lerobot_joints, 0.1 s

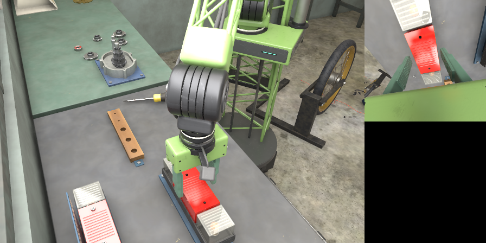R joints -12 51 74 0 56 -42, 1007 200 1024, 0 1 -100, 81 -59 -1, 69. Torso joints 706. Base. Camera 1406 380 1566, -68 -36 -64, -47 88 0
{"j1.pos": -11.9, "j2.pos": 50.7, "j3.pos": 73.8, "j4.pos": 0.4, "j5.pos": 55.7, "j6.pos": -42.1, "grip.pos": 66, "t1.pos": 706.2, "forward.pos": 0.0, "left.pos": 0.0, "turn_left.pos": 0.0}

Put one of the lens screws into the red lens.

{"j1.pos": -12.0, "j2.pos": 48.1, "j3.pos": 76.5, "j4.pos": 0.4, "j5.pos": 55.6, "j6.pos": -41.0, "grip.pos": 66, "t1.pos": 706.1, "forward.pos": 0.0, "left.pos": -0.1, "turn_left.pos": 0.0}
